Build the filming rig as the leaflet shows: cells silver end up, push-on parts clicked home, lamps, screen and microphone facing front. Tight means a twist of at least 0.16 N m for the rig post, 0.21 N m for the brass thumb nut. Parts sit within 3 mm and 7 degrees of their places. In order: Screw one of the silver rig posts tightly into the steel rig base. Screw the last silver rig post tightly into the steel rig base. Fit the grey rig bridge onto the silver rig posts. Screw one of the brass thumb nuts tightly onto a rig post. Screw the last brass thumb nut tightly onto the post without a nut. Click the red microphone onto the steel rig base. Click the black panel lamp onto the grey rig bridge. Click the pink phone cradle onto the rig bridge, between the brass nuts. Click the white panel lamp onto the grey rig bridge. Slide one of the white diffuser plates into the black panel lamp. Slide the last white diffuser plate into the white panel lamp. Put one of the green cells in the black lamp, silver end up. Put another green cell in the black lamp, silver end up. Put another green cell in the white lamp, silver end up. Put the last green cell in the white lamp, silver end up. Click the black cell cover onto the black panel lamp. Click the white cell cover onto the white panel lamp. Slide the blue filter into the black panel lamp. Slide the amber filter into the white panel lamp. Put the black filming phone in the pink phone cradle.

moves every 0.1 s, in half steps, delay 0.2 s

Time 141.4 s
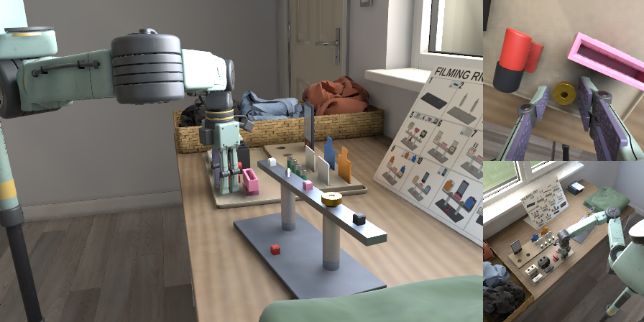C517 R489588496499600500553500415034e472514408

hold
hold
hold
hold
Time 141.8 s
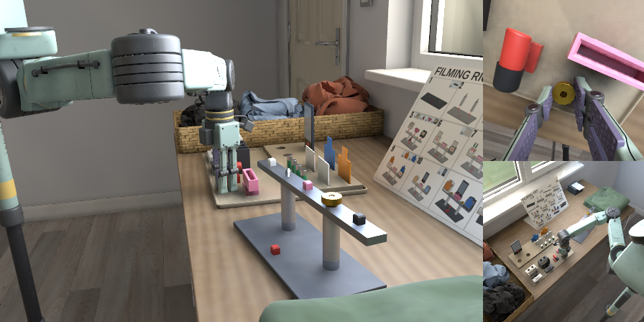C517 R489588496499600500553500415027e472514408

hold
hold
R500482500
R502460499500498500500
R507430488500484500500
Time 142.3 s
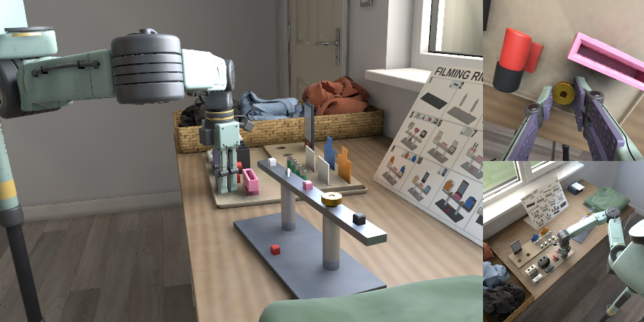C517 R489587496499600500553500415027e472514408

R515410475500466500500
R523416463500446500500
R528430452500430500500
R530444448499424503500
